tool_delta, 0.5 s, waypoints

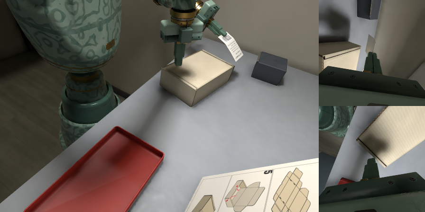R 92 307 530, 8 100 -5, 97 -7 25, 0. L 270 280 710, 72 36 -59, 28 -93 -23, 0. Base. Camera 1263, 7 69 72, 99 -10 0

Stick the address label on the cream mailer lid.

R466486493495500444501 L373482466498487505499
